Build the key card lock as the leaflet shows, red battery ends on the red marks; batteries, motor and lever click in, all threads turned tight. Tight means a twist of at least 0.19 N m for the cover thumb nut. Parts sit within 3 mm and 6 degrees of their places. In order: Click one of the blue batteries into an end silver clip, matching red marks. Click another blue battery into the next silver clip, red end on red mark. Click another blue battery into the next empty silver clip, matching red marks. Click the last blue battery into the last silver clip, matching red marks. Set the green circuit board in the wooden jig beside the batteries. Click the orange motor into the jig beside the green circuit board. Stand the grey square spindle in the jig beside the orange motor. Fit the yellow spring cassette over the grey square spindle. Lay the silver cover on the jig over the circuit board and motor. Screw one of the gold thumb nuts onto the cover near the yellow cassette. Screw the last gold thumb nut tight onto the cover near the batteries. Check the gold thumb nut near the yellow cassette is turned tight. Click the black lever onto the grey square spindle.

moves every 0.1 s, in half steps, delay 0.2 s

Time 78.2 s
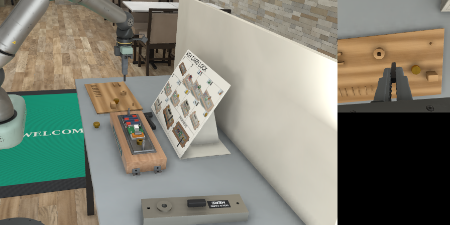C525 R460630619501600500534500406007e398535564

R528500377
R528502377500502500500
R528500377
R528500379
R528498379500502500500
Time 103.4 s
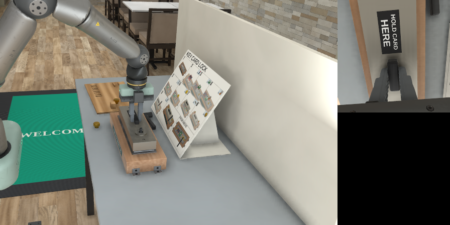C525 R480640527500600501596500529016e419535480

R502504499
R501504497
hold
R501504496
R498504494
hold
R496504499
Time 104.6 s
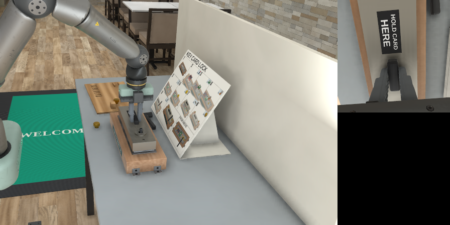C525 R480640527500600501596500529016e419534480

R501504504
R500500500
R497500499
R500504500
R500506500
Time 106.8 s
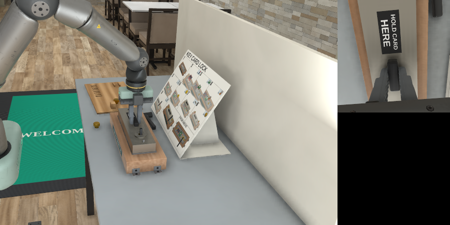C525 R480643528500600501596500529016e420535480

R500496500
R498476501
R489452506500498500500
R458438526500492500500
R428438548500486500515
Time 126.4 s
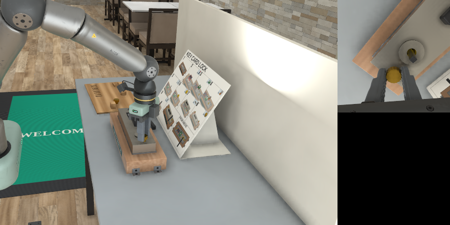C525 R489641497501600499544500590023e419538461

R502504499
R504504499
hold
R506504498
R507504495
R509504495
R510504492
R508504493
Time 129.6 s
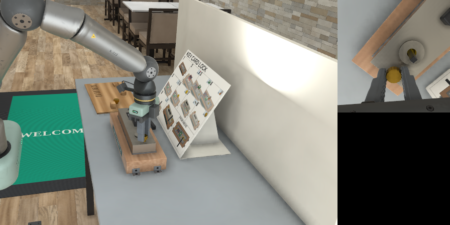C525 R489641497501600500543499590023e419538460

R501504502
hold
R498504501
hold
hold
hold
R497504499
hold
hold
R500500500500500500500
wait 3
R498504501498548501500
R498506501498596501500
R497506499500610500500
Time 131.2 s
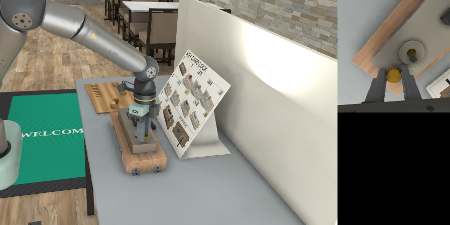C525 R489641497501600500543500590023e418538461

R497506499500614500500
R497506499499614503500
R497506499501614502500
R496506499500614500500
R496506499499614503500
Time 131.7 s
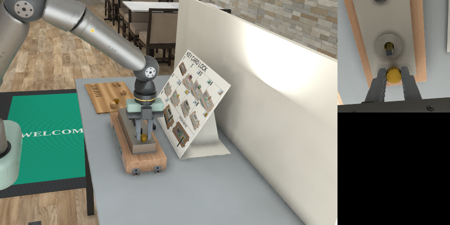C525 R489641497500600499600500501023e417534472

R496506499501614502500
R496506499501614502500
R496506499501614502500e501500521
R496506501501614502500
R496506501501614502500
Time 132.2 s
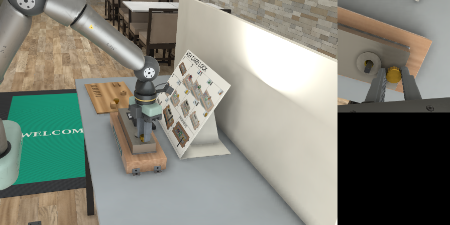C525 R489641497500600500547500412023e416532480

R496506501501614502500
R496506501501614502500
R496506501501614502500
R496506501503614501500
R496506501503614501500
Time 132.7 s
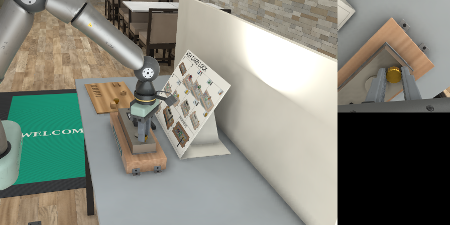C525 R489641497500600500444500417023e415532488

R496506501501614502500
R498506501500614500500
R498506501500614500500
R498506501500614500500e499502522
R498506501500614500500
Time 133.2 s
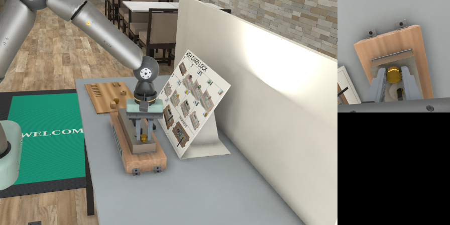C525 R489641497501600501401500511023e414532495

R498506501500606500500
R498506501500566500500
R498506501500524500500
hold
hold
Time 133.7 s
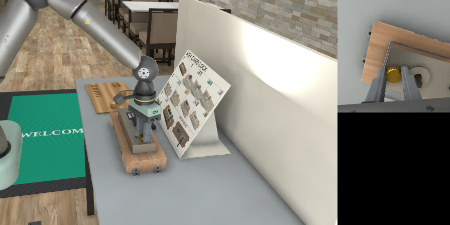C525 R489641497501600500441500581023e413532500

R500500500
hold
hold
hold
R500500500500500500510
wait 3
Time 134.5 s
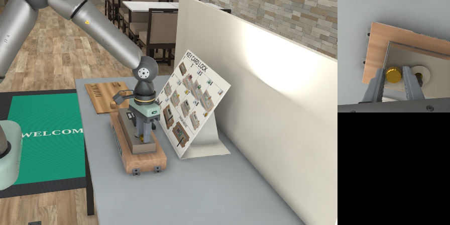C525 R489641497501600500442500581033e413532500

R500500500500496500500
R500502500500462500500
R498506501500418500500
R498506501500396500500
R500502500500392500500
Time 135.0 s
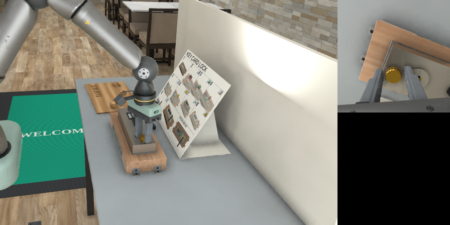C525 R489641497501600501426500567033e413532499

R500500500500390500500
R500500500500390500500
R500500500500390500500
R500500500501390502500
R500500500501390502500
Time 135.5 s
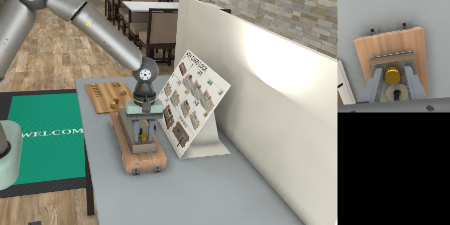C525 R489642497500600501409501458033e414532491

R500500500500390500500
R500500500500390500500e504502471
R500500500500392500500
R500500500500392500500
R498500501500390500500
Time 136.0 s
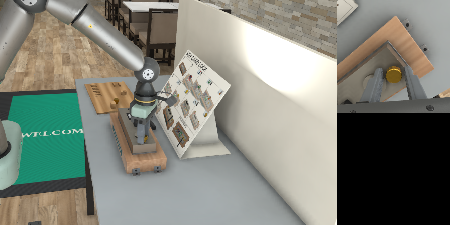C525 R489642497499600500492500400033e416532483

R500500500500390500500
R500500500500390500500
R500500500500390500500
R500502500500390500500
R500502500500390500500e504508464
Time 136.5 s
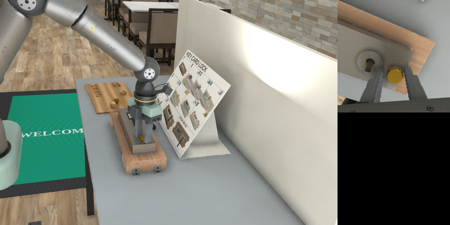C525 R489642497499600499583500444033e417533477

R499500498500392500500
R499500498500392500500
R500500500500390500500
R500500500500390500500
R500500500500392500500
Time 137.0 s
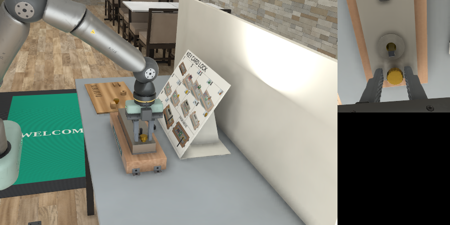C525 R489642497500600499589500545033e418535468

R500500500500418500500
R500500500500450500480
R500500500500476500500
hold
hold
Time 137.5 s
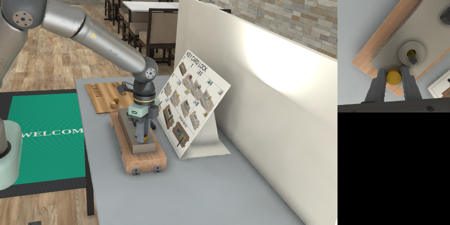C525 R489642497501600499544500590023e418537462

R499500498500504500500
R500502500500540500500
R500502500501586502500
R499502498500608500500
R499502498500612500500
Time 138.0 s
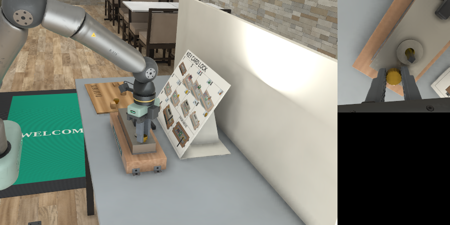C525 R489642497501600499569500572023e418536465

R499502498500614500500e498492529
R497502499500614500500
R497502499500614500500
R497502497498612501500
R495502498498612501500
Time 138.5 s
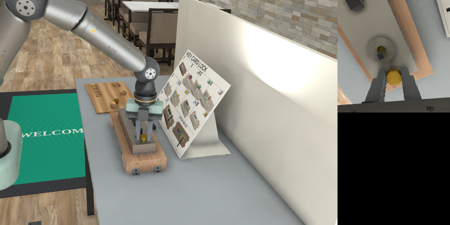C525 R489642497500600499599500483023e417534472

R495502498501614502500
R496502499501614502500
R496502499499614503500
R494502500501612502500
R494502500501612502500
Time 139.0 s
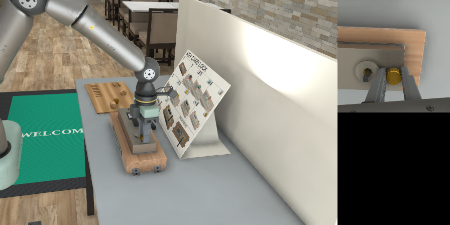C525 R490642497500600500531500405023e416533481

R494502500501614502500e499500520
R494502502501614502500
R494502502501612502500
R494502502503612501500
R497502503503614501500
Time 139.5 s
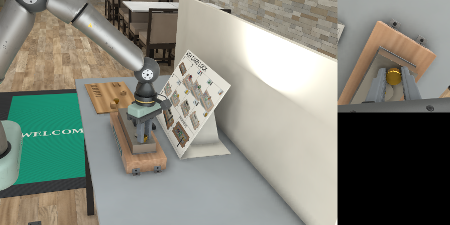C525 R489642497500600500430500428023e415532487

R497502503501614502500
R497502503500612500500
R497502503500612500500
R499502503500614500500
R499502503500610500500
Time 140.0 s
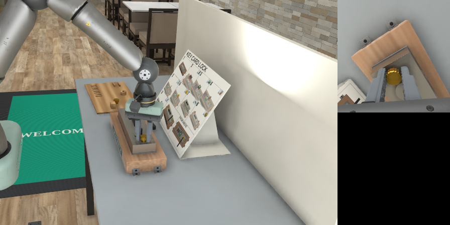C525 R489642497501600501408500539023e414532496

R499502503500574500500
R499502503500528500500
hold
hold
R501502502500498500510
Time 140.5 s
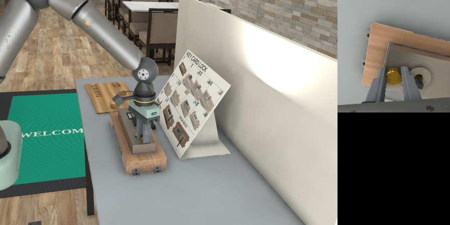C525 R489642497501600500442500582023e413532501

hold
hold
hold
R500500500500482500500
R500500500500440500500e502496476
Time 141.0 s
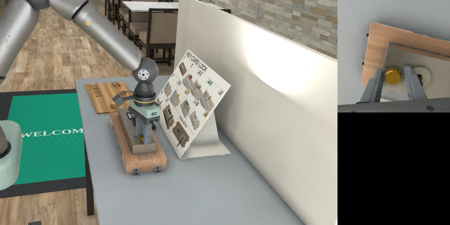C525 R489642497501600500442500581033e414532501

R500500500500404500500
R499498498500390500500
R500500500500390500500
R500500500501390502500
R501500502501390502500
